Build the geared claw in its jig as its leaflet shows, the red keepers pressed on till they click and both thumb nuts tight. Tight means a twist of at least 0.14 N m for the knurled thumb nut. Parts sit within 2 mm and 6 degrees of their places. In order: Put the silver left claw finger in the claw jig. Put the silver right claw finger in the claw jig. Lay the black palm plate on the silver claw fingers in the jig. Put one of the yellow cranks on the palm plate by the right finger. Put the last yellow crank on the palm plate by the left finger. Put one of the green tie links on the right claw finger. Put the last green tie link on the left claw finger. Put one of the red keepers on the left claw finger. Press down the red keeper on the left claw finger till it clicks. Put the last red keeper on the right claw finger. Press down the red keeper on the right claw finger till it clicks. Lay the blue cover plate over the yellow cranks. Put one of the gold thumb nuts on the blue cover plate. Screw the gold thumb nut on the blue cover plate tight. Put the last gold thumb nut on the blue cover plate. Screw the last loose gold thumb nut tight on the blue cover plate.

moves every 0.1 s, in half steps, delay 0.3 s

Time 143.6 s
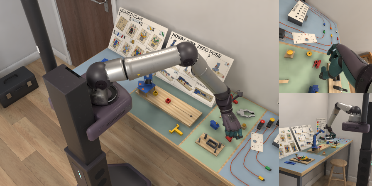C546 R610800465500600500545500411030t516516607i516578608m506543574r490541566l478539559e542677474

hold
hold
R497516503500502500500
R495532505
R493540506
R497532503
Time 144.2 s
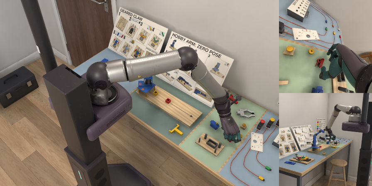C546 R610805465500600500545500411030t516516607i516578608m506543574r490541566l478539559e543683474

R498522500
R498516499
hold
hold
hold
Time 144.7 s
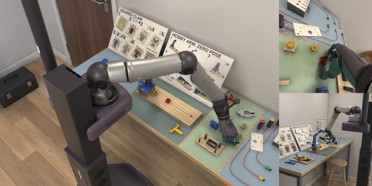C546 R609812466500600500544500410030t516516607i516578608m506543574r490541566l478539559e543689475

Rt501504499i501495500
hold
Rt501505499
Rt500504500i500495500
hold
Rt500499500i500499500
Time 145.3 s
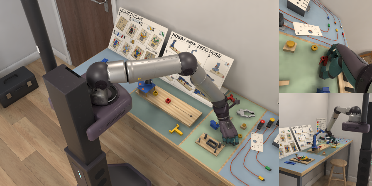C546 R609813465500600500544500410026t517518606i517575607m506543574r490541566l478539559e543690475

Rt500501499i500498499m500500498r500500498l501500499
Rm500500497r500500497l501500497
Rt500503500i500497500m500500497
Rm500500497r500500497
R498498500m500500497r500500497l500500498
Ri500496500m500500497
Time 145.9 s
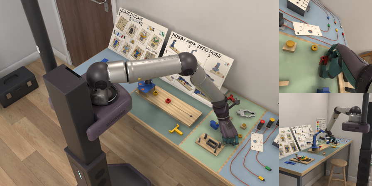C546 R609813465500600500544500410023t517520606i517573607m506543573r490541564l479539558e543691475

Rt500503499m500500497r499501498l500501498
hold
hold
hold
R498498500
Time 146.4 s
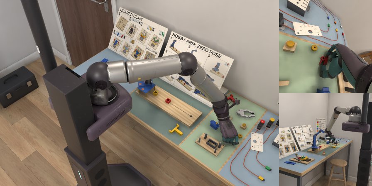C546 R609813465500600500544500410023t516521607i517573607m506544568r490541560l479540555e543690475

R498494500
R498486500
R498476499r500501499
R498466499i500497499
R498458499r500500501
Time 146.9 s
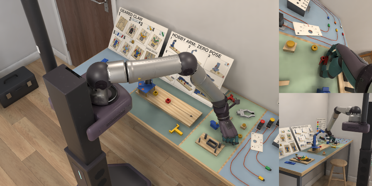C546 R609813466500600500545500410022t516521606i517573608m506544567r490541560l479540554e543690475

R498464499m500500501r500500501l500500501
R498476499t500502500
hold
R498496500
hold
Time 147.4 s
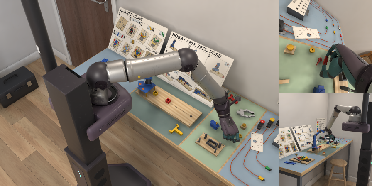C546 R609807466500600500545500410022t516521606i517573608m506544567r490541560l479540554e543684474

hold
R498464500e495470505
R494428501
R478390503
R449380504
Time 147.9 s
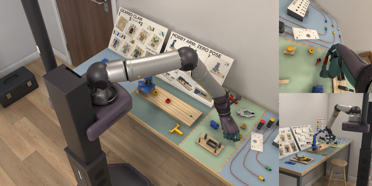C546 R609805466500600500545500410022t516521607i517573608m506544568r490542560l478540555e543683474

R410402509
R374436513
R350472516e454414548
R340490519
R338498517t501502499
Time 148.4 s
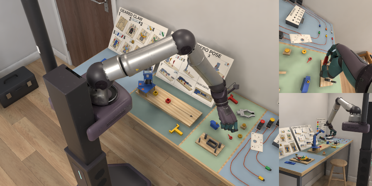C546 R600785466500600500545500411022t516521607i517573608m506544568r490542560l478540555e538663474

R338498517t501503499
R339498515m500500499r500500499l501500499
R340498517
R340500517
R340500517t500502500
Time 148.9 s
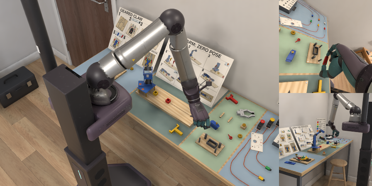C546 R566783469500600500545500411022t517521606i517573608m506544568r490542560l478540555e528648486

R340500517
R339500515
R339498515t500503499
R339500515
R340500517
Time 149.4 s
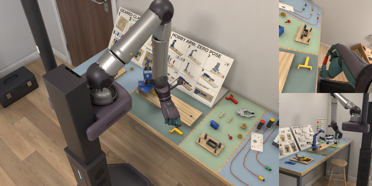C546 R532783472500600500545500411022t517521607i517573608m506544567r490542560l479540554e519644499

R342500520i501496499
R350500537500496500500
R371498546500494500500m500501499r500500499
R416500538
R459500520500498502500
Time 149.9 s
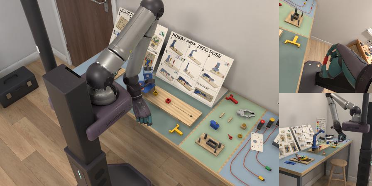C546 R498783475500600500545500411022t517521606i517573608m506544567r490542560l479540554e511649515

hold
Rt500502500i500497499m500500501
Rr500500501
Rl500500501
Rm500499501
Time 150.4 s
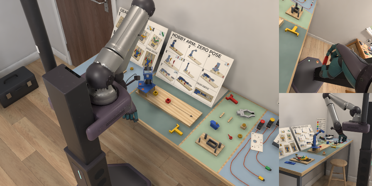C546 R484783481500600500547500412023t517521606i517572608m506544566r490541559l479540554e502654526

R501500496
hold
hold
hold
B500501500
B500506500
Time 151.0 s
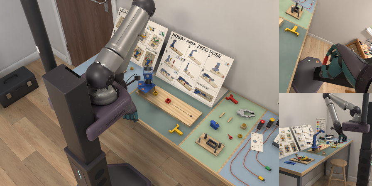C546 R484783481500600500547500412023t517521607i517572608m506544568r490541560l478540555e502654525

B500515500
R498500499 B500526500
B500538500
B500547500
B500555499
B500561499
